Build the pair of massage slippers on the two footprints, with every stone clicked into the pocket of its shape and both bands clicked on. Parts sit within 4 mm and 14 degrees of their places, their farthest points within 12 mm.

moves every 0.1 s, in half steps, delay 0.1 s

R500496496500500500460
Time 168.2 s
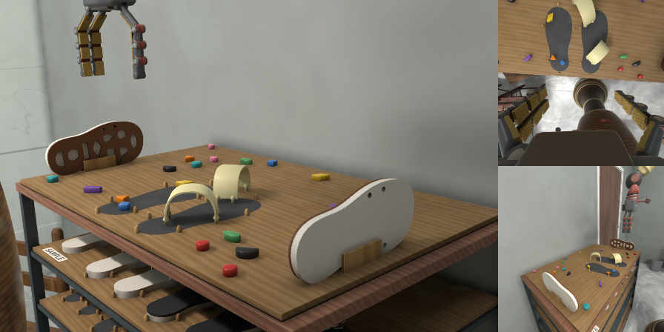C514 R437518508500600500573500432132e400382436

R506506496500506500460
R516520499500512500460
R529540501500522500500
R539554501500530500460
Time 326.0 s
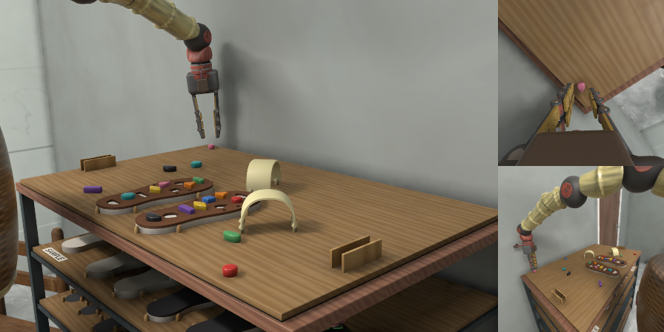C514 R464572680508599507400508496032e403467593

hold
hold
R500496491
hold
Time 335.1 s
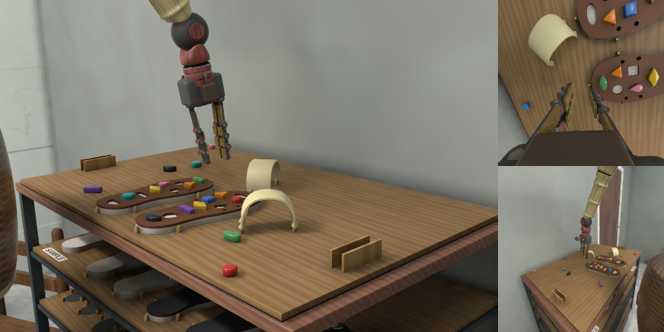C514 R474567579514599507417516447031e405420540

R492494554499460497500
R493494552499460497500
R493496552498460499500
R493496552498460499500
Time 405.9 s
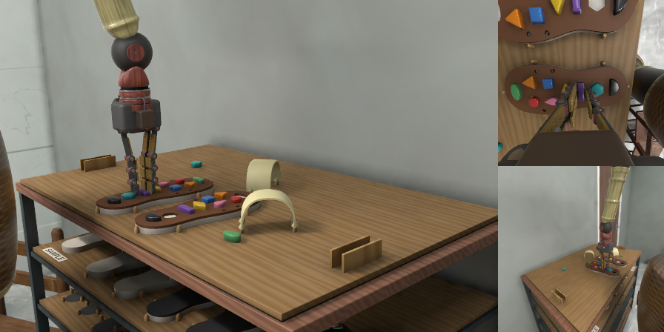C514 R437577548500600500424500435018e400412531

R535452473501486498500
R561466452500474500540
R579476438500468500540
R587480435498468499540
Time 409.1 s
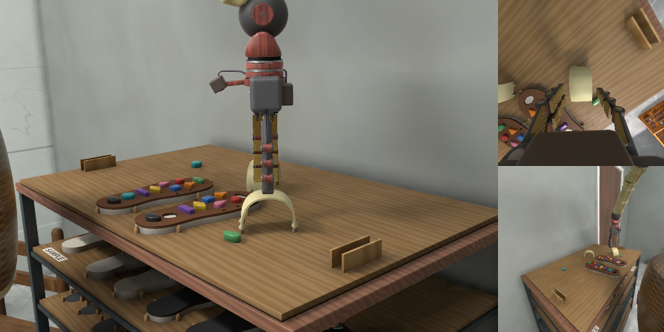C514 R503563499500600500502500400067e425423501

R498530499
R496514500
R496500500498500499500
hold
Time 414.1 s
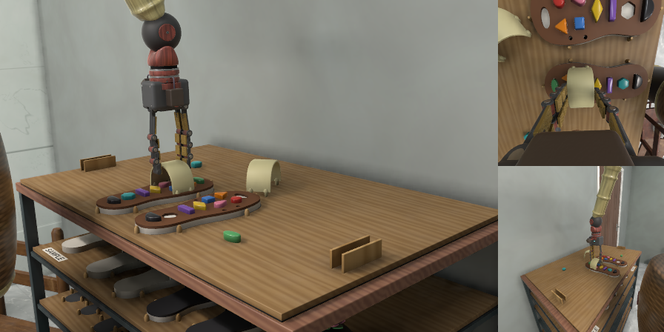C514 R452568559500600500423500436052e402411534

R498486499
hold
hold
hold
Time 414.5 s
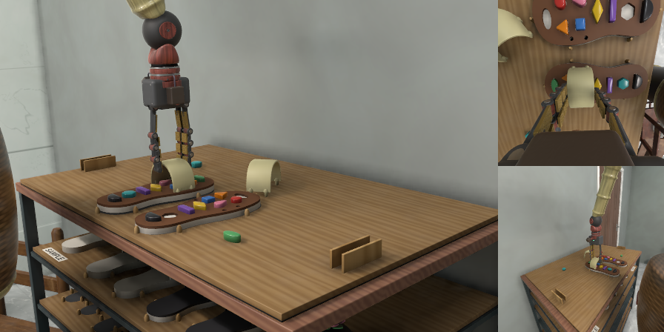C514 R452567559500600500423500436052e401410534

hold
R498504499500500500510
R498510499500500500509
R498510499
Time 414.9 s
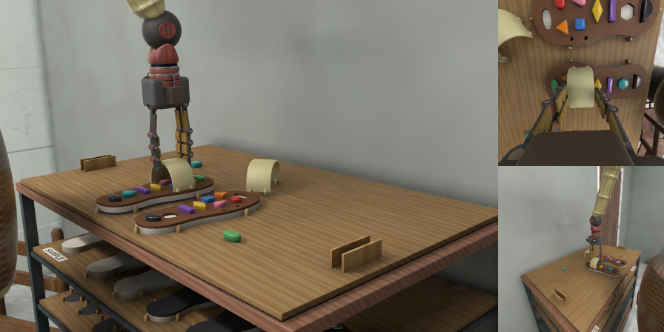C514 R452567559501600500423500436052e401410534

R498502499
hold
hold
hold
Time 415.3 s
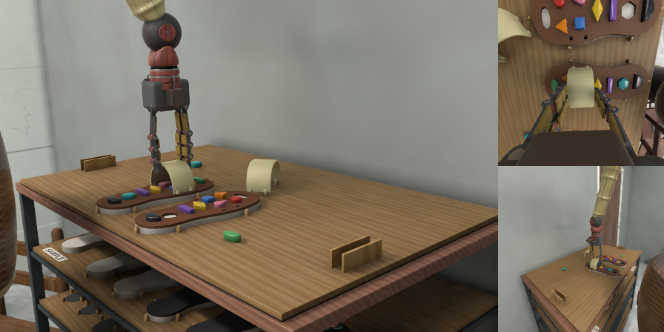C514 R452568559500600500423500436052e401411534

hold
hold
hold
hold
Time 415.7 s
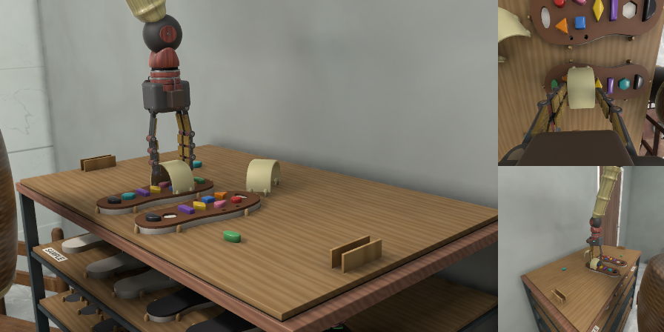C514 R452569559500600500423500436062e402411534

hold
R498472499500498500500
R498448508500496500500
R503444544500496500500
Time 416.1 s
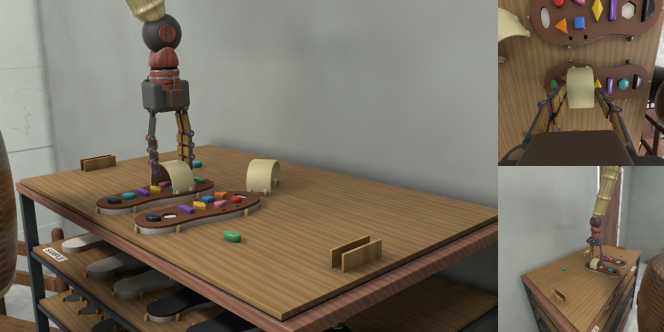C514 R452567559500600500424500435061e401410534

R505464582500496500500
R510486607500494500500
R513502615500494500478
R511516614500494500500
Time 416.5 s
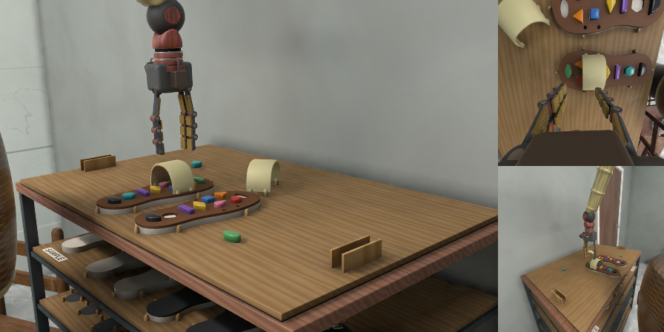C514 R453560573501600500426500433062e398408540

R508524611502494501500
R509528609502494501500
R510528607503494499500
R511528605503494499500
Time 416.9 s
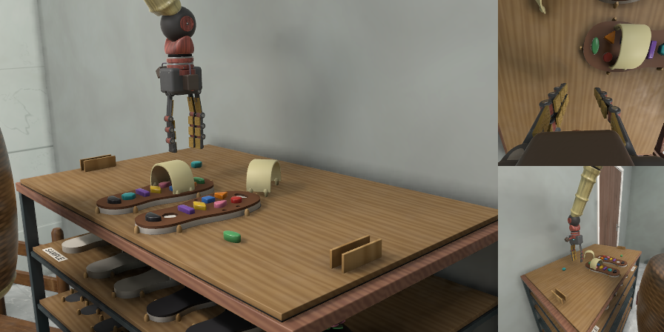C514 R456565597500600499429499430054e402417553

R509528600503494499500
R510524585
R505518563503498499500
R505508536503498499500
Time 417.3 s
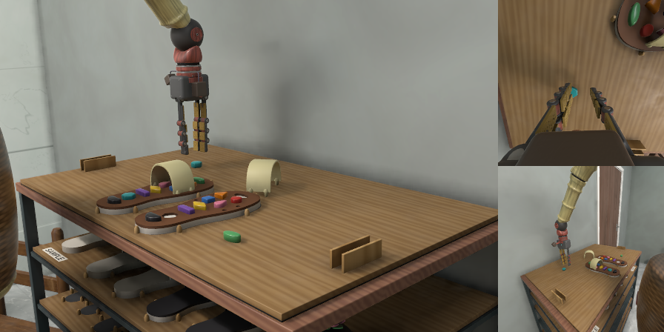C514 R458571618500600499432499427040e404428566

R501502512
hold
hold
R501498498
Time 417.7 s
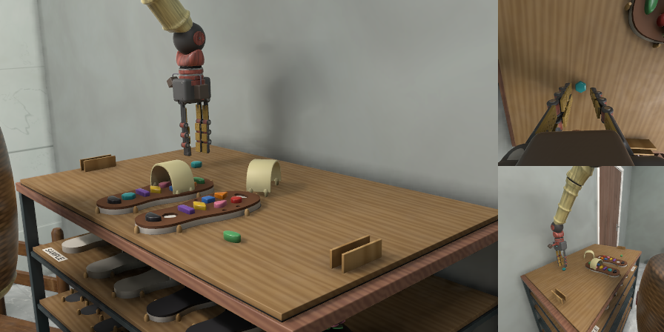C514 R459572623500600499432500426040e405431568

hold
R501500498
R502512496
R502526496500502500481
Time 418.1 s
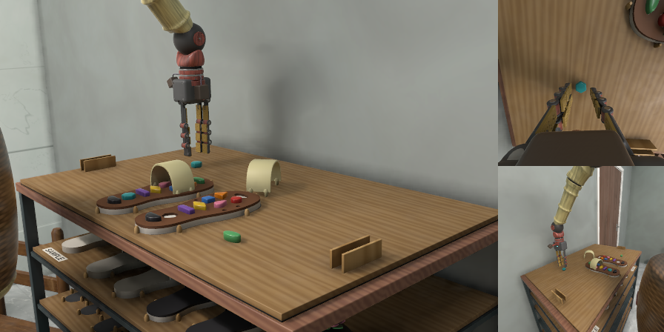C514 R459573623500600499432500426040e405431568

R500532496
R501524498
R499512497
R499500497
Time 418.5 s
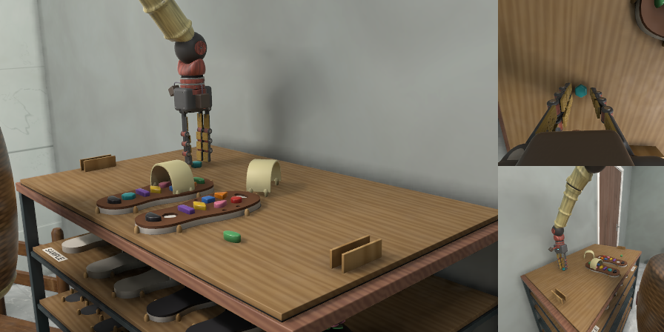C514 R459579623500600499432499427037e407436570

hold
R499496497502500501490
hold
R499492497
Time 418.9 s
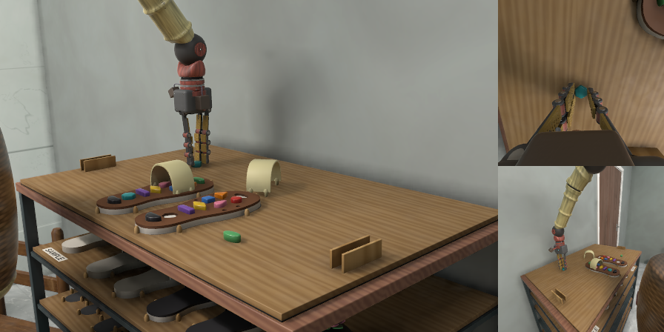C514 R459579623500600500432500427026e407436570

R501470494
R499446484501502498500
R498440450
R496448411500502500500
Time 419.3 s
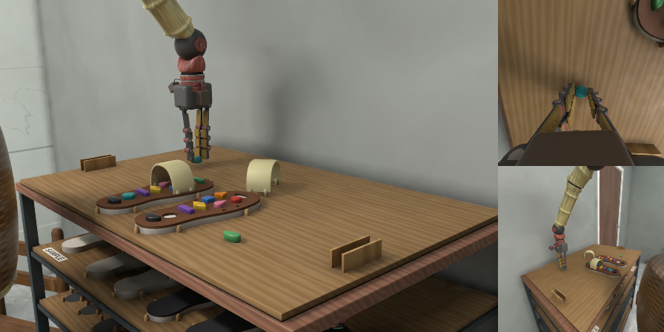C514 R459574622500600500431501427026e405432568

R499458388499502502500
R500464385499504502500
R499470384497504501500
R500468386
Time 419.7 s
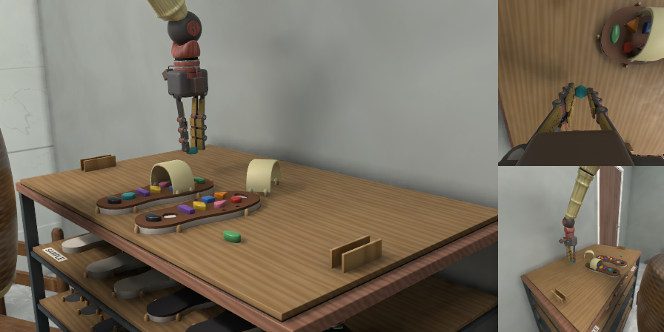C514 R459566602500600501430501429026e403420555

R498468386497502501500
R496470385497504501500
R495480382
R498490381497502501500
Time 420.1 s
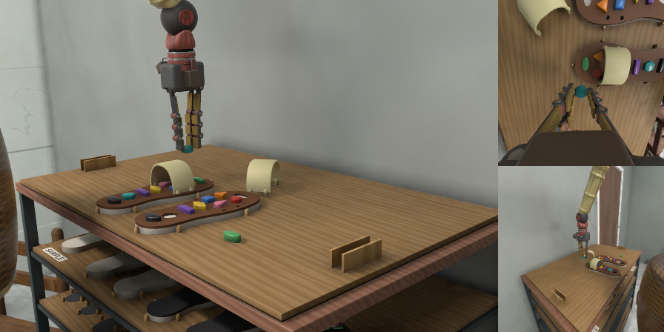C514 R458560579500600501428501430026e401411542

R499496379498502499500
R498500381498504499500
R497506383
R497512383497502501500
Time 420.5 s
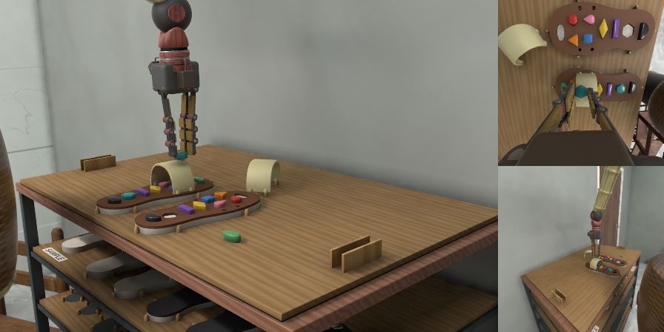C514 R458559554500600501427501432026e399406529

R498526386497502501500
R499538388498504499500
R497544392
R496542398498502499500
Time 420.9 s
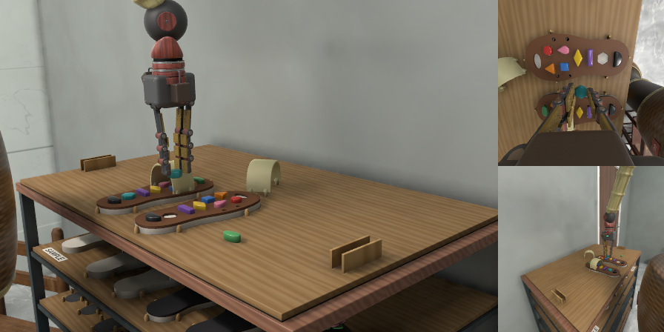C514 R458564531500600501425500433026e402407518

R495534415498502499500
R497526437498502499500
R498514463
R497506483
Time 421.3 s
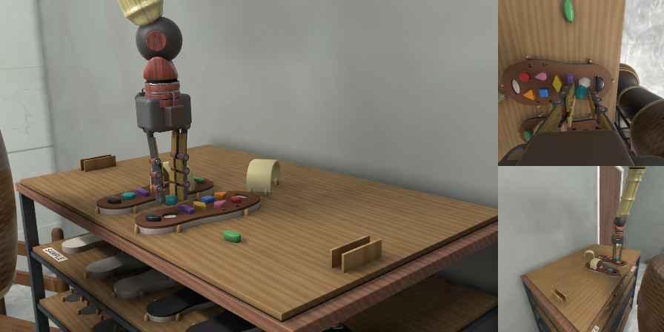C514 R457572513500600501424501435026e407411509

R498500495
hold
hold
hold
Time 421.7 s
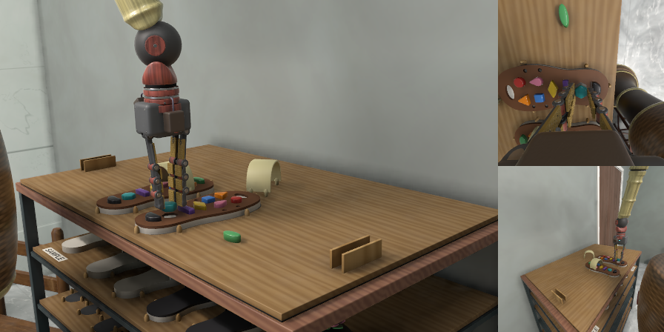C514 R457573511500600500424500435026e408412508

R497502501
R497508501
R497510501
R497510501
R497514501
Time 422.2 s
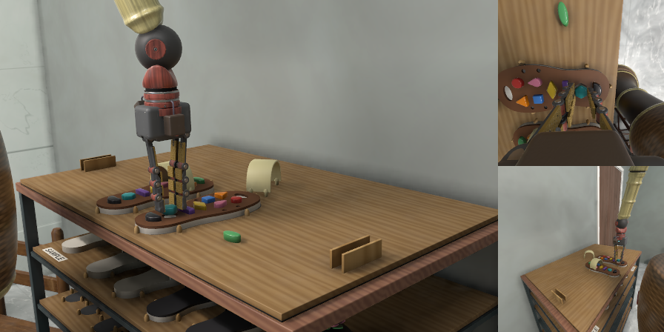C514 R457575511500600500424500435026e409413508

R496516500
R496500500
R496486500
R496484500500500500500
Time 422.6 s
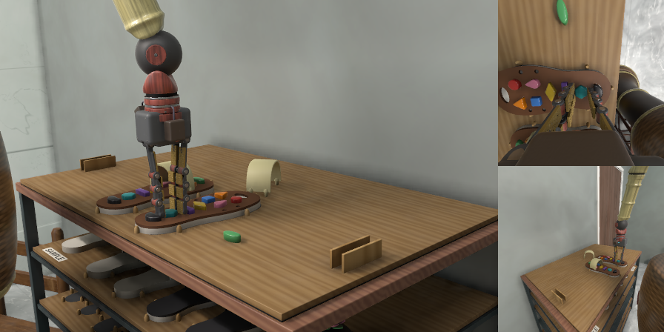C514 R457577511500600500424500435026e410415508

R497484501
hold
hold
hold
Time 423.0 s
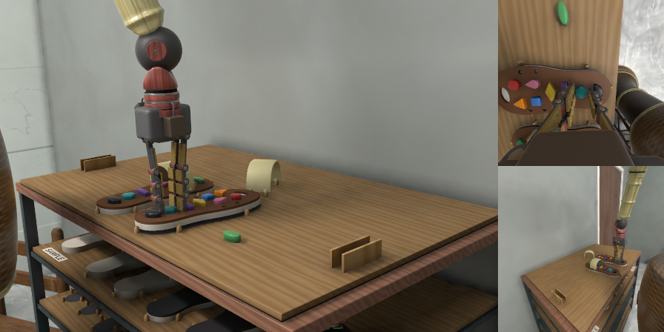C514 R457575511500600499424500435026e409413508

R497502501500500500510
R496508500500500500506
hold
hold
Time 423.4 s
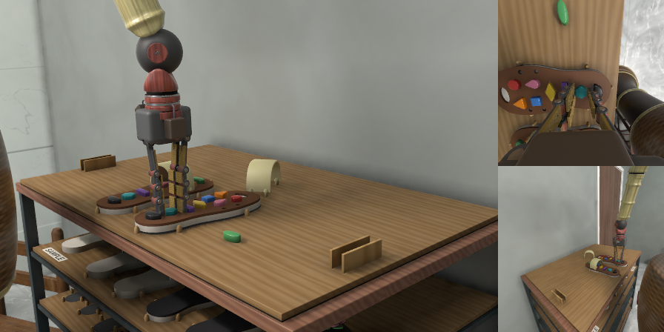C514 R457576511500600499424499435026e410414509

R496498500
hold
hold
hold
R501474498
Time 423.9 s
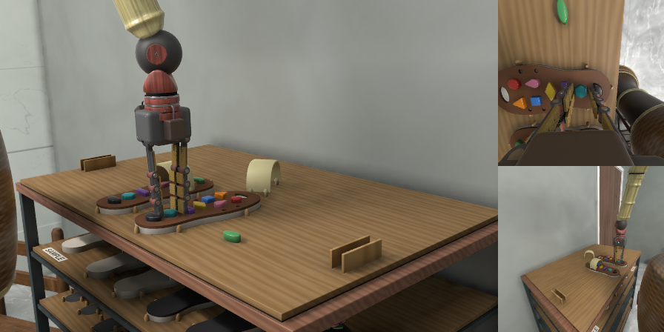C514 R457577511500600499424500435032e410414508

R506454492
R535454470501496498500
R559476447500490500500
R580490432500488500500
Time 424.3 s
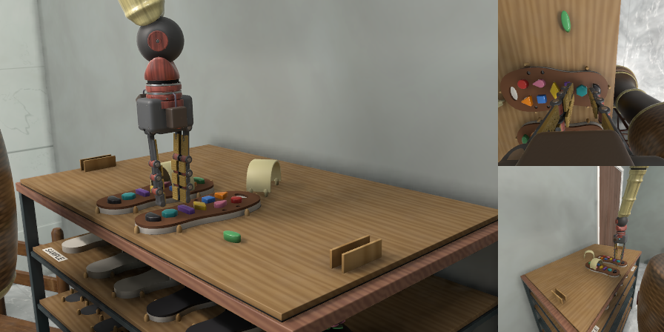C514 R460570509501600500425500434032e407411507

R582496431500488500497
R579500434500490500500
R572506439498490499500
R558508450498492499500
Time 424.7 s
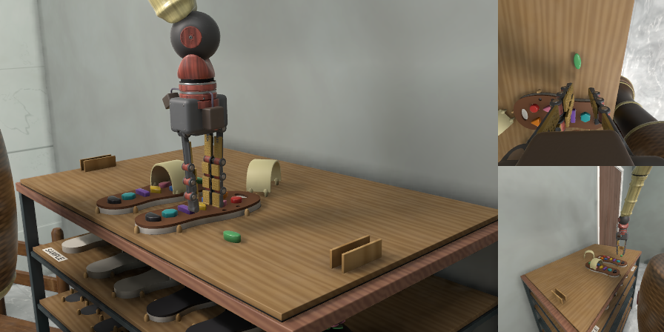C514 R477570495500600501431500428032e415416499

R540508464499492497500
R524504478
R509502491
hold
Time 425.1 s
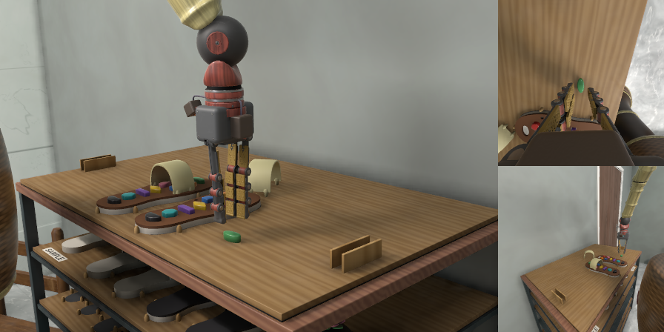C514 R487572487500600500435500424029e421422494

hold
hold
hold
R496514498500498500500
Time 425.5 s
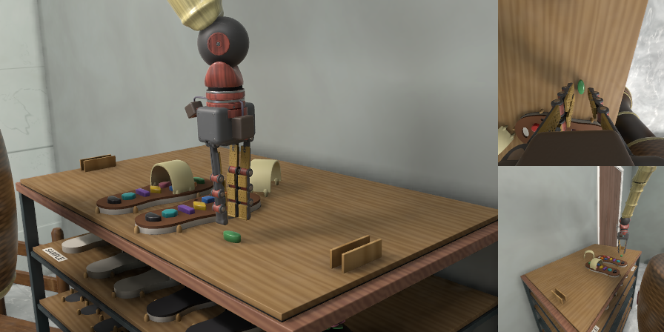C514 R487572487500600500435500424029e421422494

R496528498500498500482
R496534500
R497524501
R496512500
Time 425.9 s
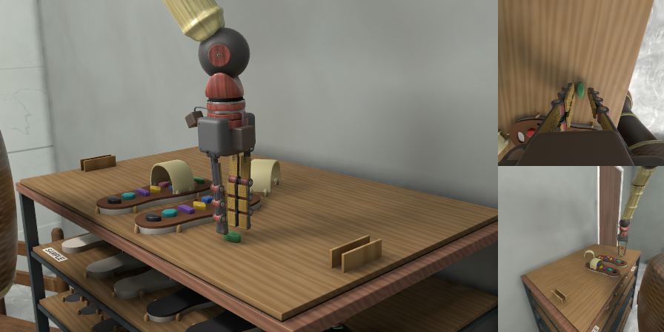C514 R487577487500600500435500424029e423426494

hold
hold
R497496501500500500491
hold
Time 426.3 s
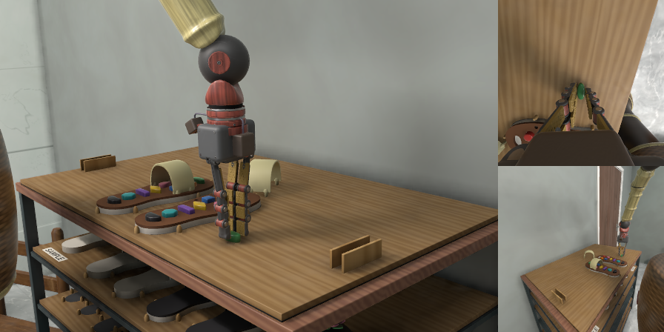C514 R487579487500600500435500424017e424427494

R498492499
R497468501
R498446508
R500442547500504500500
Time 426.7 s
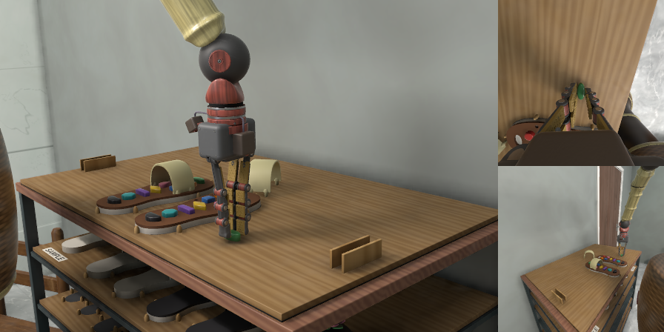C514 R487578487500600500435500424017e423426494

R500458587500508500500
R503472613499510502500
R505482618500510500500
R506492616502510501500
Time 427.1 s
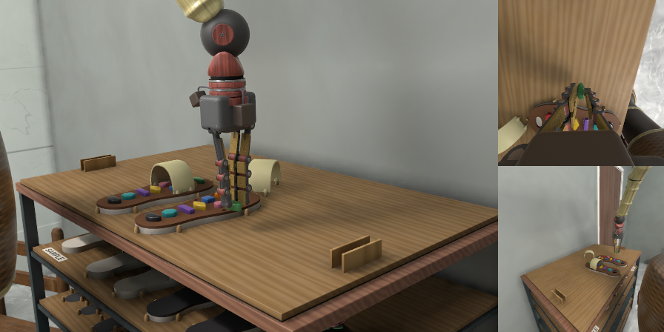C514 R488569501500600499432500427017e420420503

R504498615503510499500
R505504614503510499500
R503510608503508499500
R501518589502506501500
